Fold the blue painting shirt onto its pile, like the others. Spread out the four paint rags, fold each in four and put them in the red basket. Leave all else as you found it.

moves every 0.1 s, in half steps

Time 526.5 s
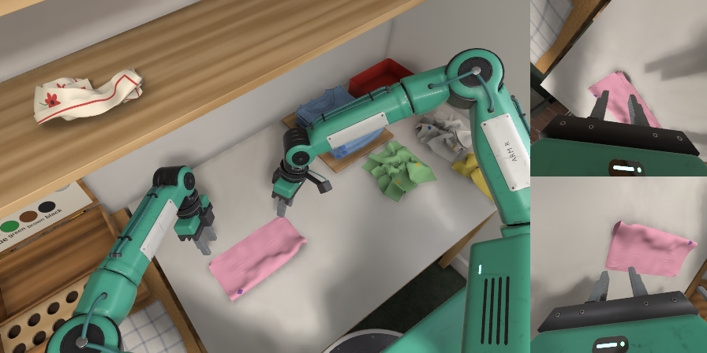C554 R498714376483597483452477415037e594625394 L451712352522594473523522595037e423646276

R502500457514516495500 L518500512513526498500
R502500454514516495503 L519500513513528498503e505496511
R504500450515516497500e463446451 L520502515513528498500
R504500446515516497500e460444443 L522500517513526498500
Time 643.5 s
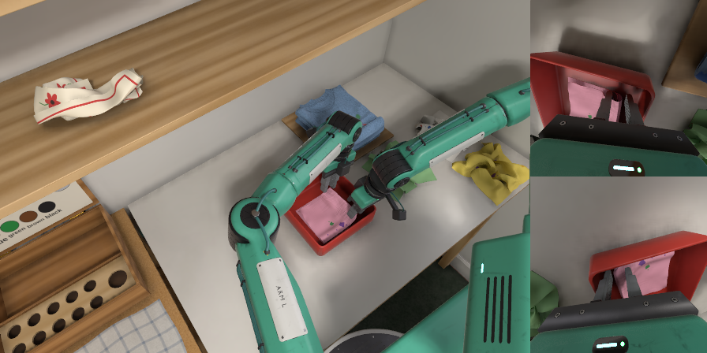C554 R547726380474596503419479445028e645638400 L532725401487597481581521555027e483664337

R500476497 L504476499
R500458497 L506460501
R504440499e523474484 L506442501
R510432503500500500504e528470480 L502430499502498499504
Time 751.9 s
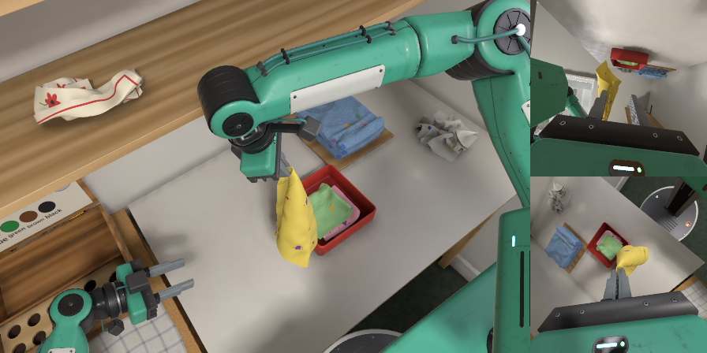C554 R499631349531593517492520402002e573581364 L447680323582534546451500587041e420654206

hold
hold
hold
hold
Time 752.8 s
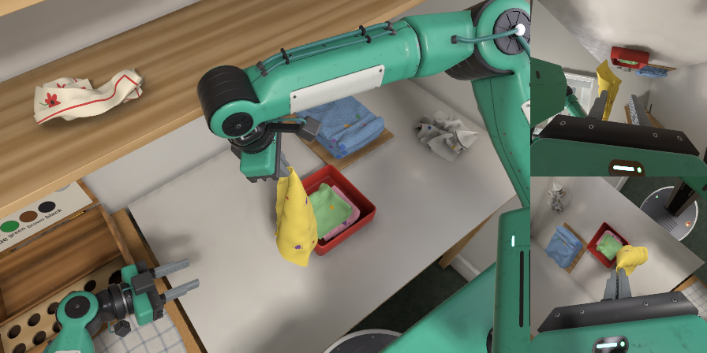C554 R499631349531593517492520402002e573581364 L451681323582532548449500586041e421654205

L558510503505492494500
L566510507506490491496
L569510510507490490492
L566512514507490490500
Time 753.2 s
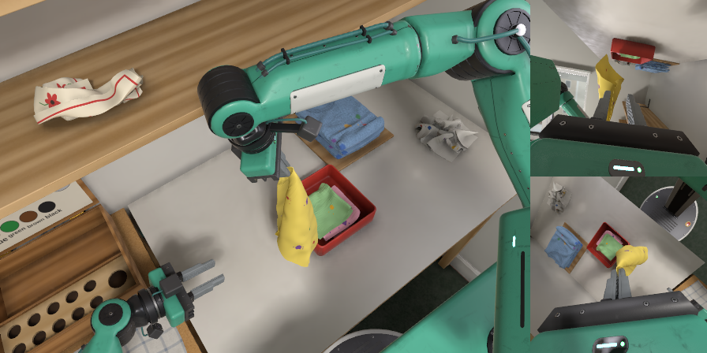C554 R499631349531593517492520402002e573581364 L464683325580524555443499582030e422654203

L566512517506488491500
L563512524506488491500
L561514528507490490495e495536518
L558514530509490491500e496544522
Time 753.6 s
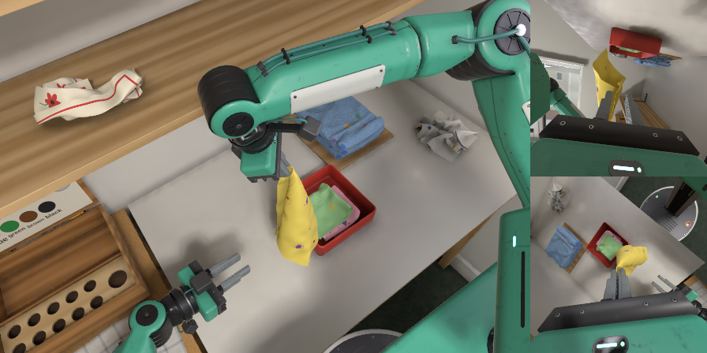C554 R499631349531593517492520402002e573581364 L477686330577516562437500578025e421658205

L556514534507490493500e496548525
L553510536507490493500e498552531
L549512534505490494497e501556529
L538510527504492495500e503548525
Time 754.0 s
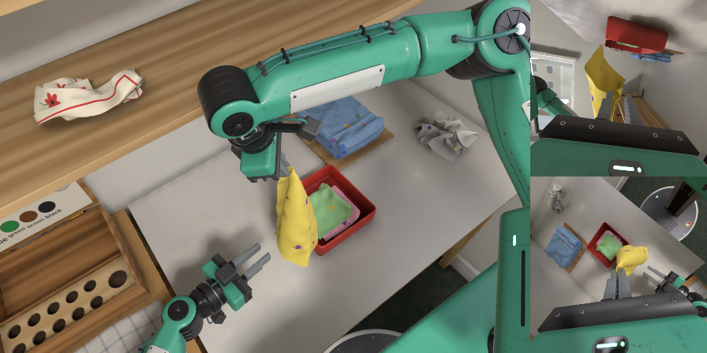C554 R499631349531593517492520402002e573580365 L488688337573509568431500573022e421670211

L527506518505494497500e503534518
L514502510e500516507
hold
hold
hold
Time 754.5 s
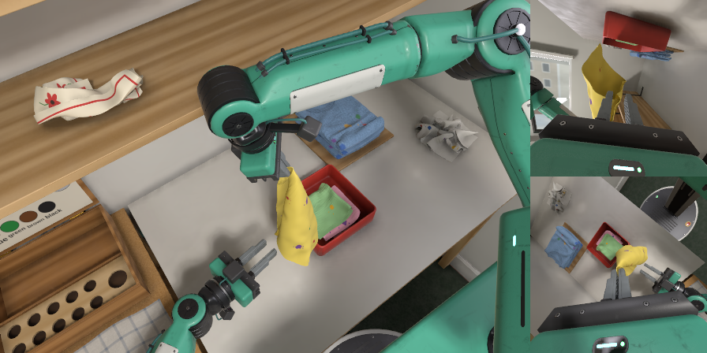C554 R499631349531593517492520402002e573581364 L490688339571507570430499571022e421674213

L502502499
hold
L504504499
L506502501
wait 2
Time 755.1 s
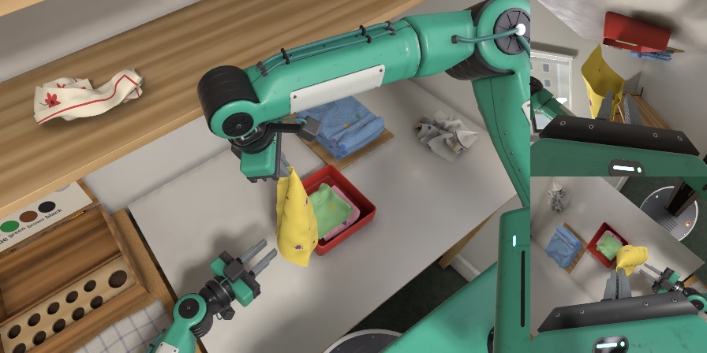C554 R499631349531593517492520402002e573581364 L490689340571507570430499572022e421675214

hold
L505502504
L510504510
L516504516e501520522
L522504521e503532525
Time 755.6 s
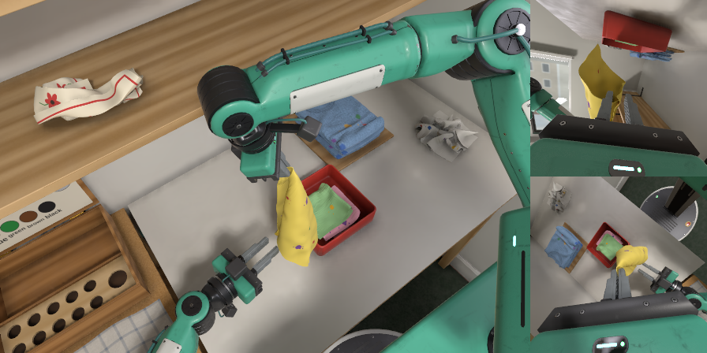C554 R499631349531593517492520402002e573581364 L492689342571507570430499572022e421677216

L525502524e502532530
L526502526e500526534
L525502524e499518533
L523500518500500500497e501514529
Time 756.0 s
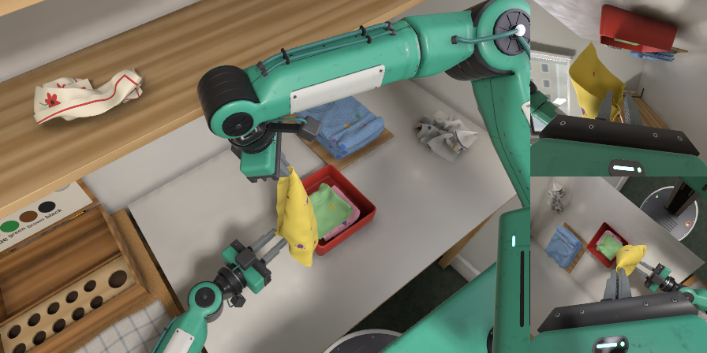C554 R499631349531593517492520402002e573581364 L497689347571507570430499572022e422683223

L516494513e498504521
L509490509e496496515
Le496494508
hold
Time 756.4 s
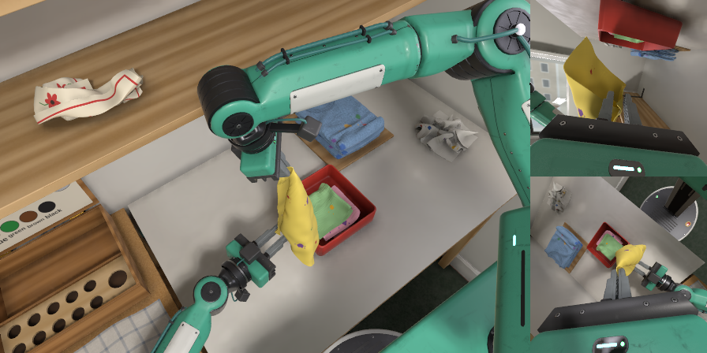C554 R499631349531593517492520402002e573581364 L498688349571507570430499572019e421683226

hold
L503500498498500501493
hold
L503500500500500500500
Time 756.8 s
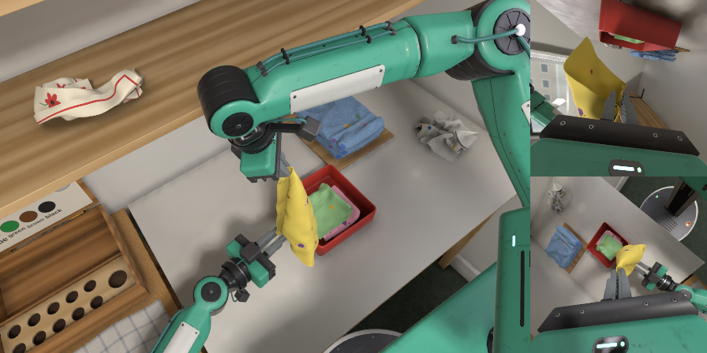C554 R499631349531593517492520402002e573581364 L498688349571507570430499572012e421682226

L503502500
hold
hold
L502500499500500500494
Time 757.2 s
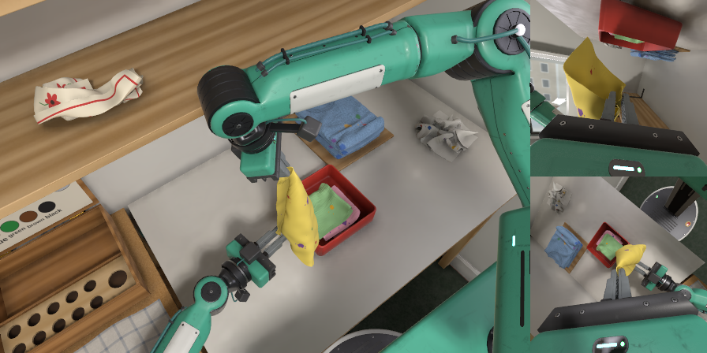C554 R499631349531593517492520402002e573581364 L498688349571507570430500572012e421683226

L502500499500500500494
L503502500500500500494
L504502499
hold
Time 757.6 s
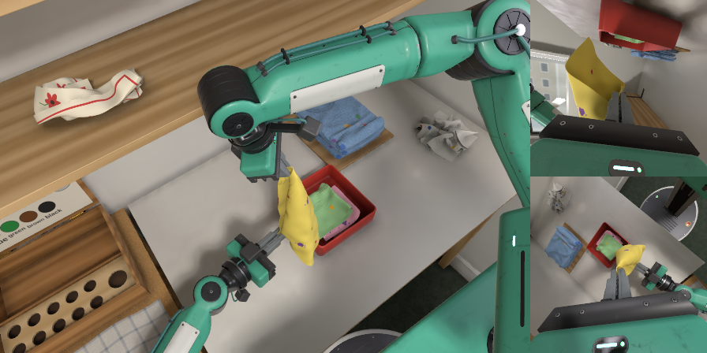C554 R499631349531593517492520402002e573581364 L498688349571507570430500572002e421683226

hold
hold
hold
hold
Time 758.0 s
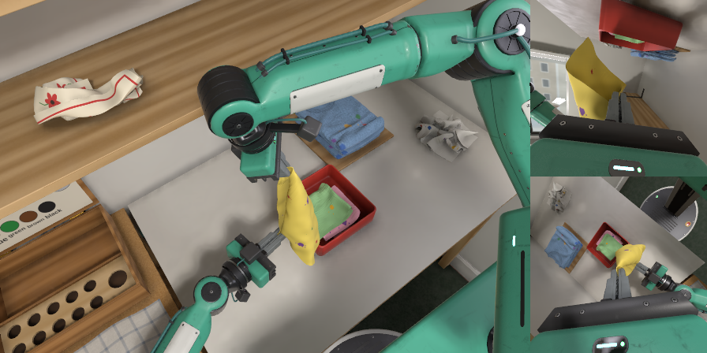C554 R499631349531593517492520402002e573581364 L499688349571507570430500572002e421683226

hold
hold
hold
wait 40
R504502499498496501500 L492500496498502504500
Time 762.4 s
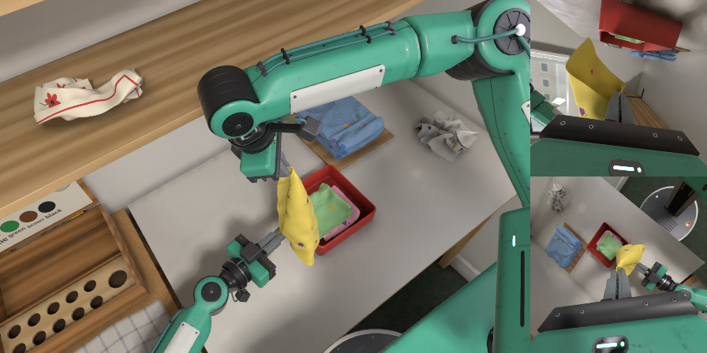C554 R499631349531594517492520402002e573581364 L498688349572507570430500572002e421683226

R504504499498494504500 L483498493496502505500
R506506498496492505500 L472496488493504507500
R508506497496488508500 L464496484491506511500
R509508496496486508500 L461494479489506513500
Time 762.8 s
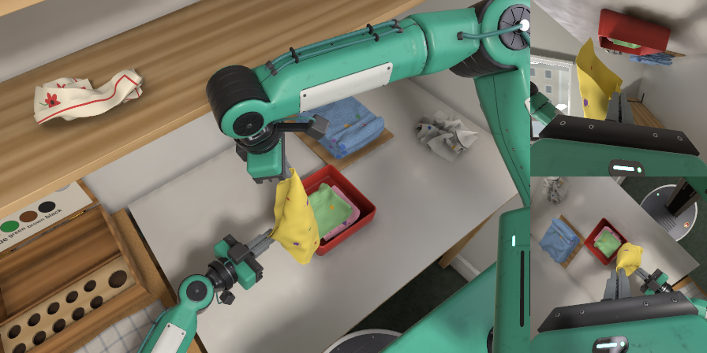C554 R500632349526595517499517402002e575581367 L491687346573516566433499574002e420677223

R510510497496486508500 L461492476488506514500
R511512495493486510500 L463490475487506516500
R511514495492486516500 L464490474484506519500
R512516496491484519500e534506527 L470488472483504522500
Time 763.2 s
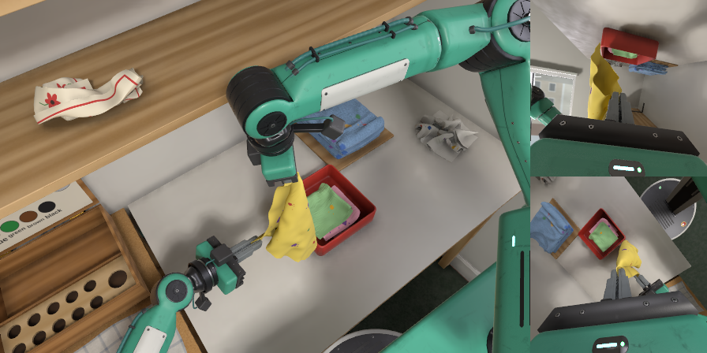C554 R501634348515598514508513401002e580583372 L483685341573532561436499577002e418668218

R511518495491482519500 L472486471483504522500
R511520492492484520500 L474484470483504522500
R513522494491484521500 L474484470483504524500
R514522492489482520500 L475482468483504524500
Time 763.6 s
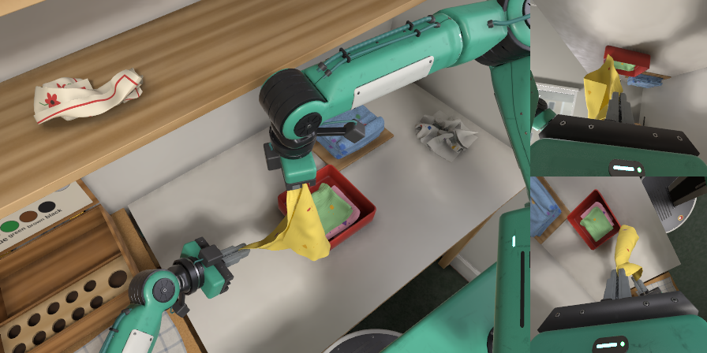C554 R503638347501600509517509402002e588585379 L477681335568548555438498578002e418660214

R514524492489482520500 L478482469483504522500
R513524491491484521500 L481482469483504522500
R513526491492484520500 L481482469485504523500e497476500
R513526494491484519500 L484482470483502524500
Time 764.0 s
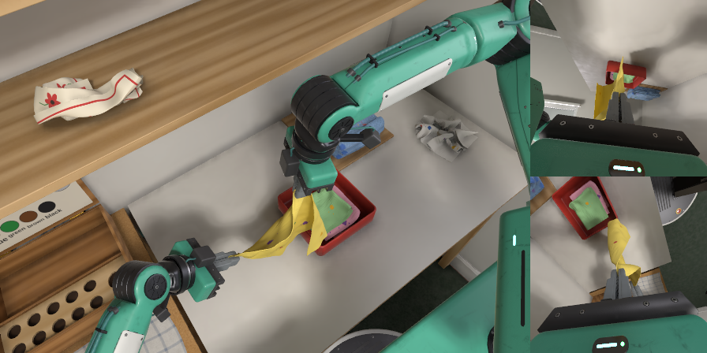C554 R505644345484599501530506405002e596591387 L472677328558567546440497580002e418655213

R511528492489486520500 L484484470483502524500
R511530492489486520500 L485486472485502523500
R511530492490486517500e533532526 L486486470485502523500
R510532490490486517500 L488486469483500524500
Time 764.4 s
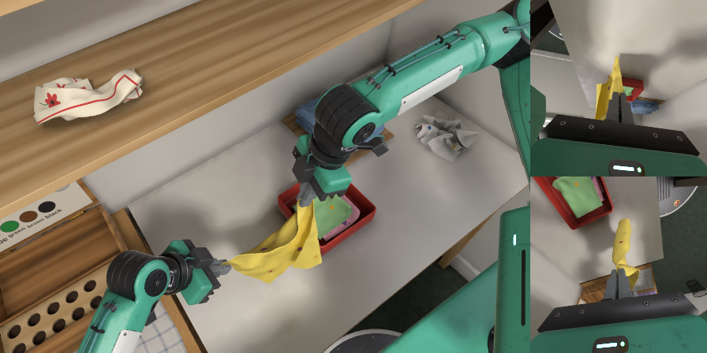C554 R507649344473596493538504408002e603598393 L468674322548580537441497581002e418652214

R512534489491486519500 L488484469483500524500
R513536491489486520500 L491484470485502523500
R511536492488486518500 L492486469485502523500
R510538490490488517500 L494486467483500524500
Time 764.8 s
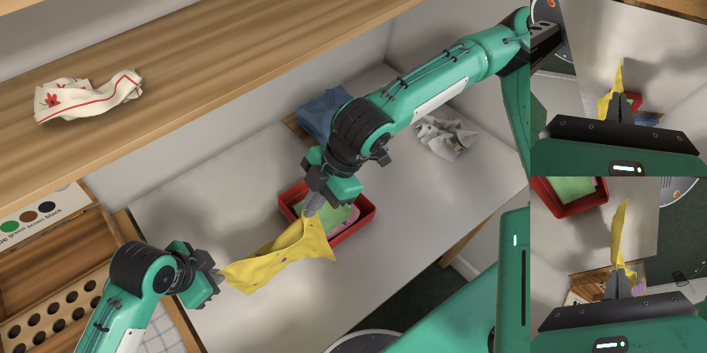C554 R509657341460590481548502412002e610608399 L465670315530592526442496582002e417650218

R510540490490488517500 L494486467483500524500
R510540490490488517500 L495486469483502522500
R509538491492488516500e527544518 L498488472487502519500
R508530494495490513500 L499490478489500515500
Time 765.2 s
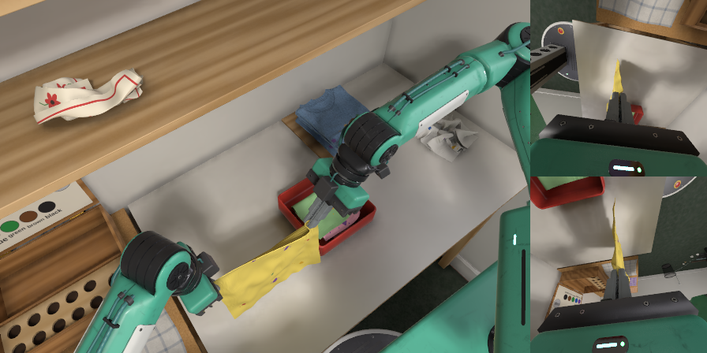C554 R510665340452583471555503417002e616619404 L464667309516597516443496582002e416647222

R507520493497494510500 L501492484494500512500
R505512497 L501498492495500506500
R503506498498498501500 L502500496
hold
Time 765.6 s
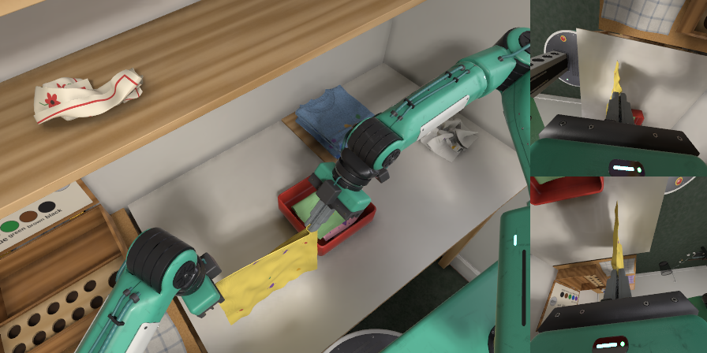C554 R510667339450581469557504418002e618623405 L464667307512598513443496582002e415646224

hold
hold
hold
L504500499
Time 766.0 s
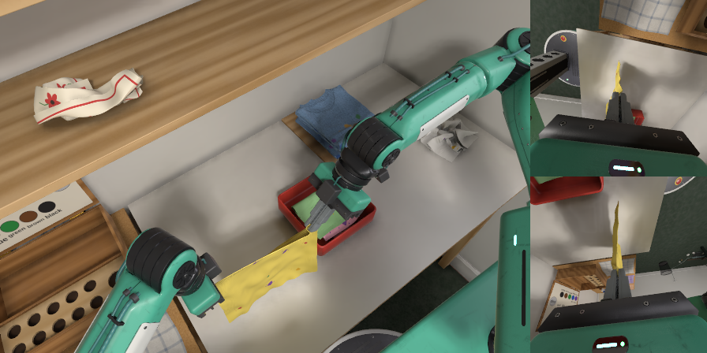C554 R510667339450581469557503418002e618623405 L464667307512598513443497582002e415646224

hold
hold
hold
R503502500
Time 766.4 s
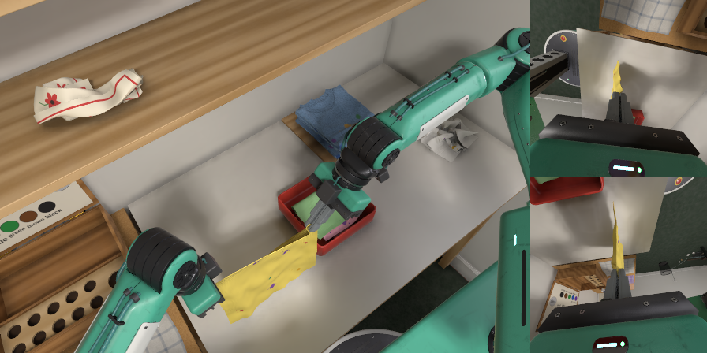C554 R510667339450581469557503418002e618623405 L464666307512598513443497582002e415646224

R499506506499500498500 L499506506
R493514515 L494514512499500498500
R486522522498500497500 L486522522496500498500e497504517
R482528530497500495500 L482528530495500496500e497502520
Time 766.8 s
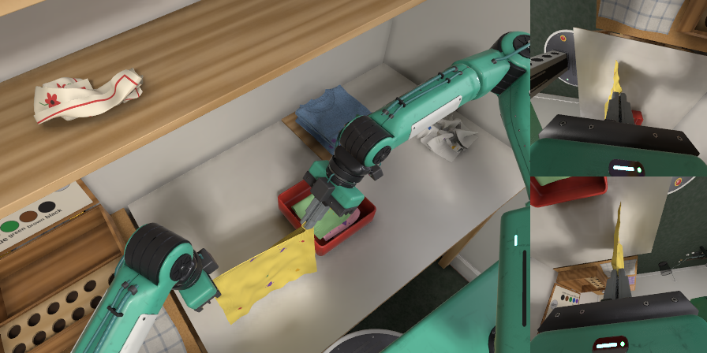C554 R508671343452581468557501418002e617625405 L462670311514598511443499582002e415647226

R478530535495502493500 L478530535495500496500
R478530538494504492500 L475530537492500496500
R476530539496506491500 L476530539492500496500
R474530540496506491500 L474530540494500495500
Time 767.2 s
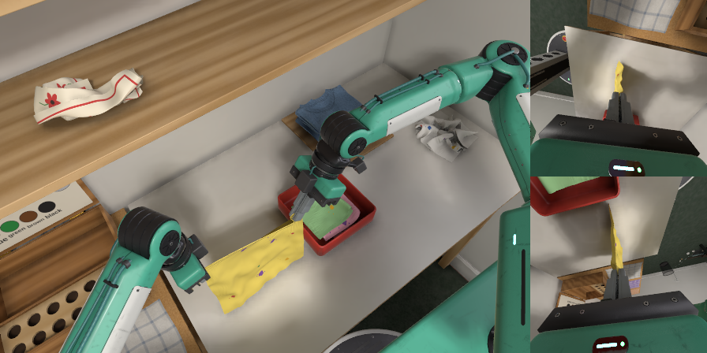C554 R503676350455583466555495416002e613630406 L457675318517598506443505582002e414649232

R473530538496506491500e478510501 L476530539494500495500
R473530538495508493500 L475530537493500497500
R476528539495508493500 L475530537493500497500
R476530539497508492500 L476530539495500496500
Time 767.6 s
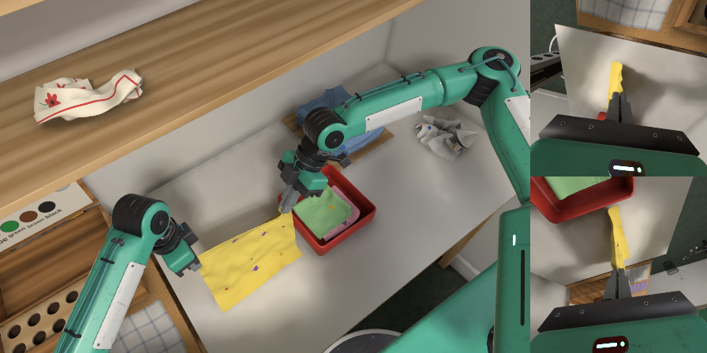C554 R496683360459584465549488414002e609634406 L450682328521598500444512582002e414652240

R476532539497508492500 L476532539495500496500
R476534539497510492500 L475534537496500498500
R477536536497510492500 L477534536496500498500
R478538535499510491500e473510497 L478534535496500498500
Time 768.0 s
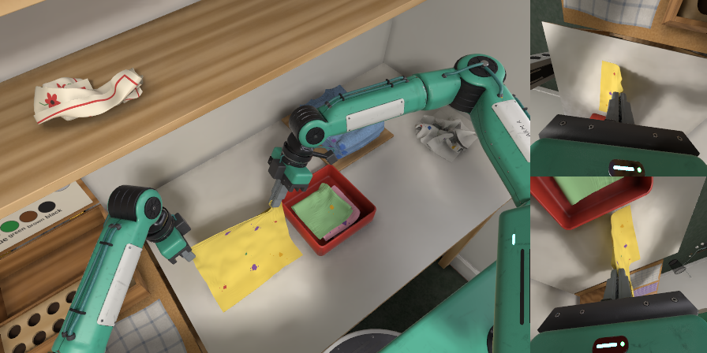C554 R491691368462586466542483411002e604638406 L444689336524597497444516581002e414655247

R478538535500510493500e472504495 L478538535496500498500
R478538535500512493500e472510495 L477540533e504508534
R480540534499512491500e472516495 L479540532497500500500
R479542532499510491500 L480540534497500500500
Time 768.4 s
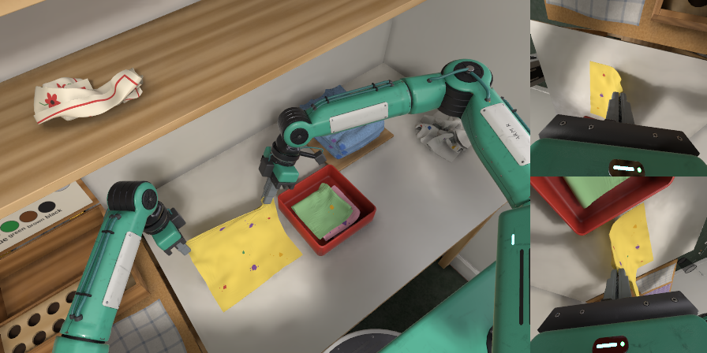C554 R486698374465588468535480408002e598640405 L440697342525597494445519581002e415658254

R479542532497510490500 L480542534496500498500
R479540532496512488500 L479540532
R480540534495512486500 L479540532496500498500
R481542533492512486500 L480540531
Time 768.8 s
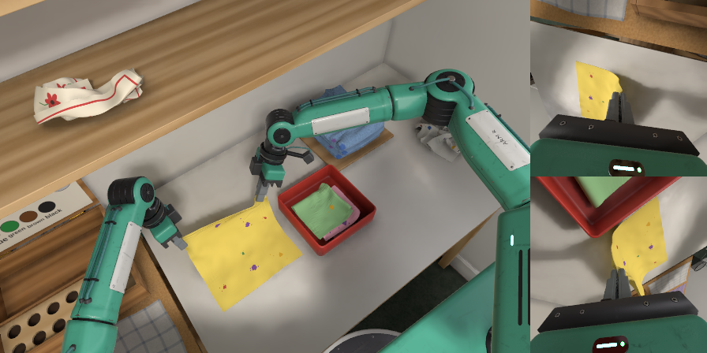C554 R481707382470590468526475407002e591645404 L435706350527596491445523581002e416662261

R480542534492512486500 L479542532497500500500e511508544
R480542534494512485500 L479542532497500500500e513508542
R479542532495510486500 L481540533499500498500e514512544
R479542532495510486500 L480542531499498498500e514514541
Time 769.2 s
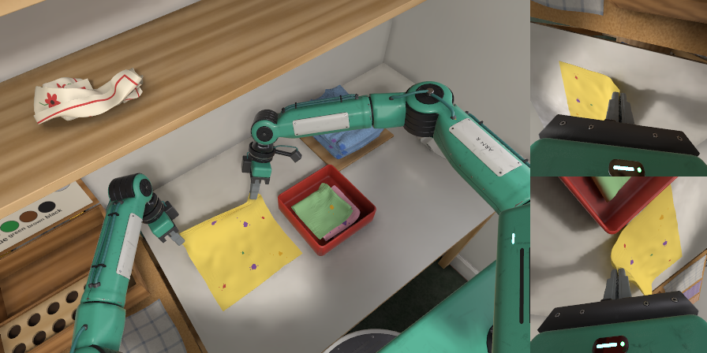C554 R476717390478591465513467407002e581650400 L429716358529595489446526580002e419664269

R479542532497512485500 L479540532
R480538534497512485500 L480536534498500501500
R480538531497510485500 L479536532
R482534530498508487500 L482534530500500500500
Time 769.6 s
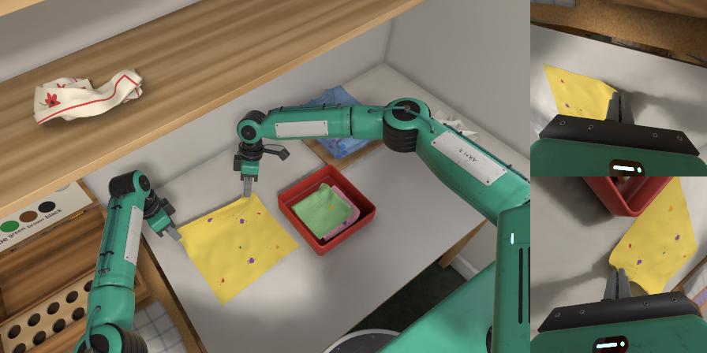C554 R471725397486592463502463407002e570656395 L424724365529595488446527579002e422667278

R486528522500508490500 L486526522500500500500
R492518516500506493500 L490518514
R497510507 L497508507
R501504502
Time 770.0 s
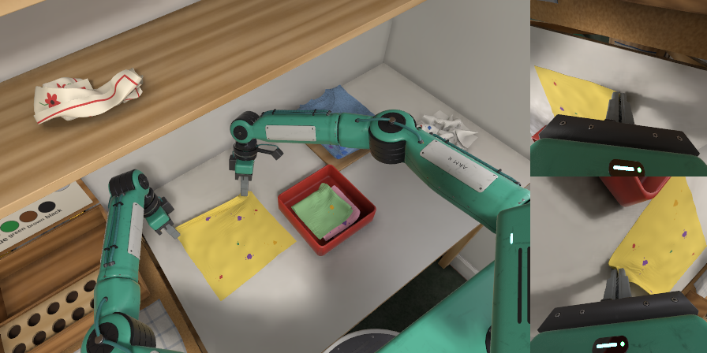C554 R469728400489592463498463407002e562659389 L422727368529595488446527580002e425668283

hold
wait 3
L502500499
L500500500
hold
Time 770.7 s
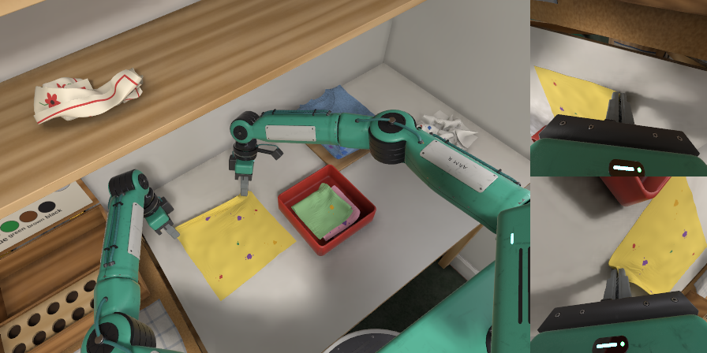C554 R469728400489592463498463407002e562659389 L422727368529595488446527580002e425668283

hold
hold
R504500502500500500510 L501498502500500500505
R503500505500500500513 L498498504500500500512
R504500509 L493498507
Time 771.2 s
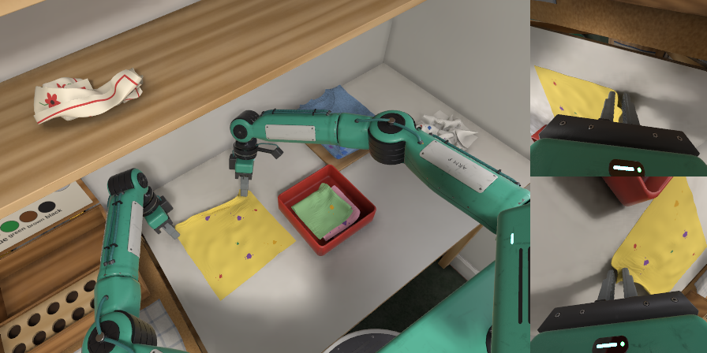C554 R469728401489592463498463407015e562659389 L422727369529595488446527580014e425668284

R503500515502500499508 L490500510500500500509
R502498528510502497500 L486496515503496505500
R502494538520504498507 L482494515506492508507
R502490538527504496500e485470493 L482490513506490513500
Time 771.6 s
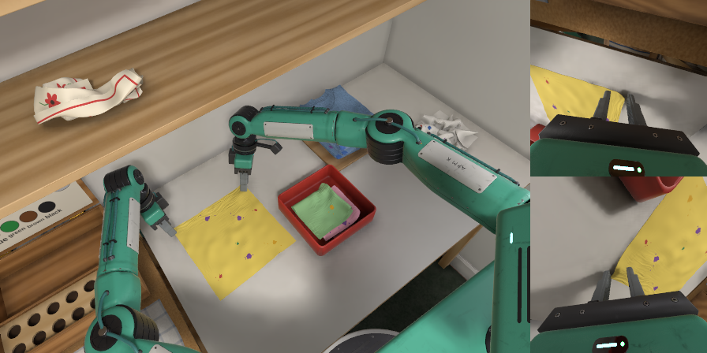C554 R469727406490595470496470405030e560658388 L418726372527596490443524578030e426668286

R504488529527504493500 L486488512508488514500
R503482515520504493500 L495482506505482514500
R505480504514506495503 L500480500502476513503
R503480498513506494500 L503478498502472513500e491482487
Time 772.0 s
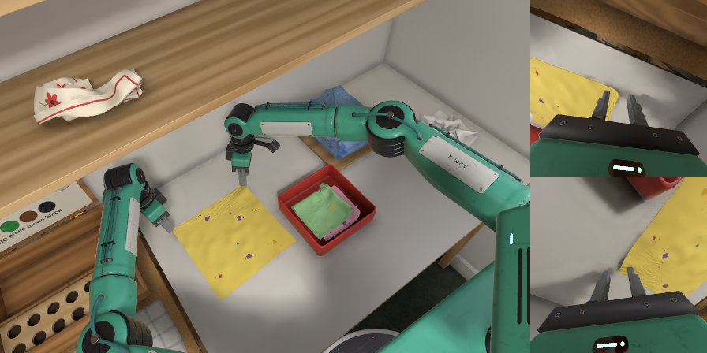C554 R469723411494599486491486401033e560651388 L416722373517598497429514569033e424666283

R504480495511506495500 L505480497503472515500
R501484492511506495500 L507484495502472513500
R504492495509506496500 L508490497501472512500
R501496492507504495500 L510496497500470510500
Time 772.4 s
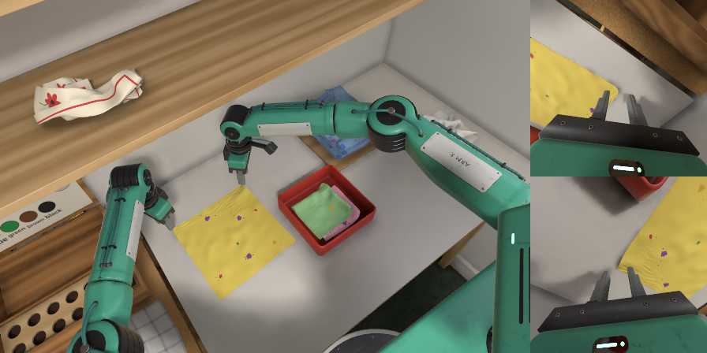C554 R469720410497600494486494401033e559647388 L417719373508600501415506553033e422663279

R503500490505504497504 L512500496499470508503
R502502489506504498500 L515500494497470507500
R502502489506504498500 L517500493497470507500
R499500488504504499500 L520502493499472506500
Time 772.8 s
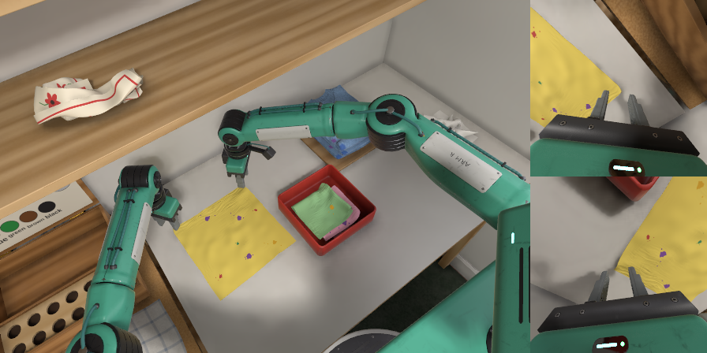C554 R468721408499600498484498401037e558645387 L419719372503600501406503534036e421663278

R499500488503502498500 L518502495499474506500
R500502490503502498500 L515502497498480504500e502494506
R501502492 L513502498500486503500
L509500499500492503500
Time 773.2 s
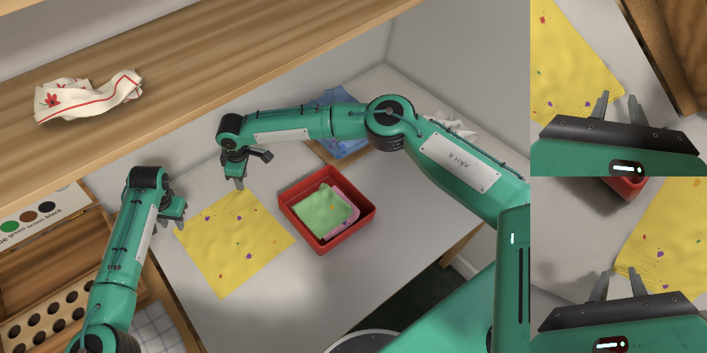C554 R468721406500600500482500402037e557645386 L422719371500600501402500519036e421663277

hold
hold
hold
R501506502 L501506502
R500512507 L500512507
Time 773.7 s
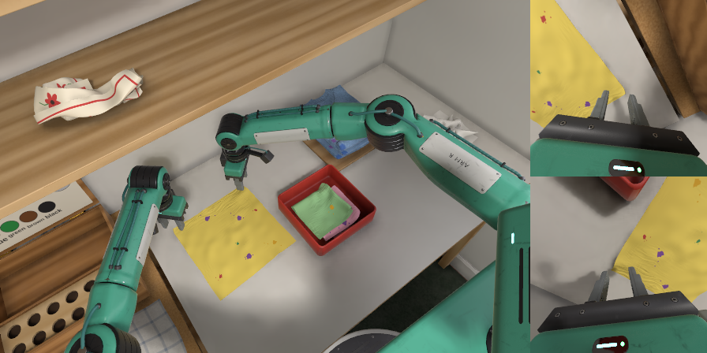C554 R468721406500600500482500402037e557645386 L422720371499600500402499518036e421663277

R500520510 L498520511
R498526511 L498526511
R500532507 L500530507
R502532503 L501532504
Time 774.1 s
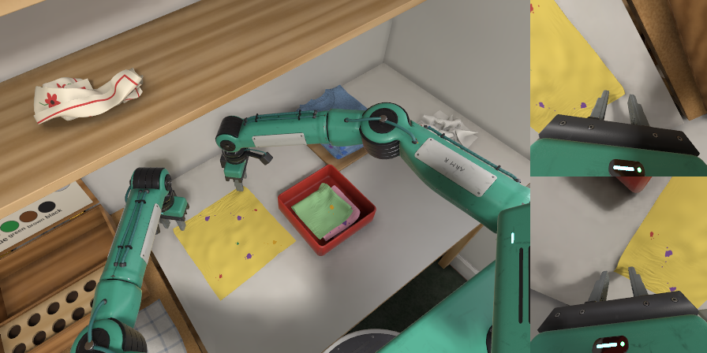C554 R467725408500600500482500402037e555650384 L422724373500600500402500518036e423665280

R503532500 L500532500
R502530499 L502530499
R503524498 L502524499
R503516498500502500492 L503518498500500500493
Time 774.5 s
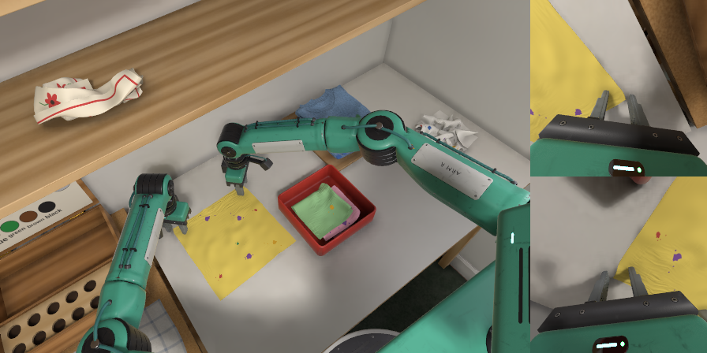C554 R467732408500600500482500402037e554654384 L421731374500600500402499518036e423668280

R503512498 L504510499
R503510498500500500492 L506510498500500500488
hold
R503510498502500499493 L503508498498500501493
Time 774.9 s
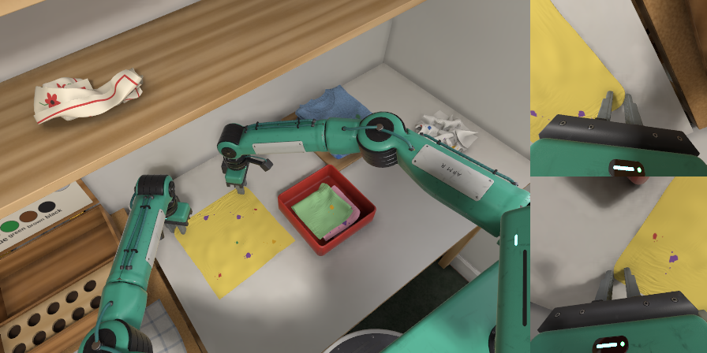C554 R467732408500600499482499402021e554654383 L422731374500600501402500518021e424668280

R504510495 L506508498
R504510495502500499493 L505508497500500500493
R504508495500500500493 L505506497500500500493
R503508498 L502506496498500501495
